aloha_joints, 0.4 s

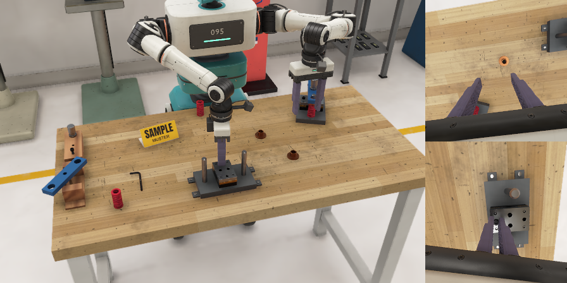R joints 111 10 -127 67 -56 70 146, 559 -90 69, 0 0 -100, 98 -21 0, 11. L joints 101 37 -83 84 -82 105 -131, 510 210 188, 0 0 -100, 2 -100 0, 68. Torso joints 371. Base. Camera 1651 -368 976, -78 18 -59, 23 97 -1
[1.770, 0.649, -1.451, 1.467, -1.436, 1.828, -2.280, 0.53, 1.944, 0.173, -2.218, 1.174, -0.976, 1.227, 2.552, 0.09, 0.371, 0.000, 0.000, 0.000]

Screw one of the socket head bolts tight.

[1.770, 0.649, -1.451, 1.467, -1.435, 1.828, -2.280, 0.53, 1.962, 0.159, -2.252, 1.177, -0.942, 1.209, 2.831, 0.20, 0.371, 0.000, 0.000, 0.000]
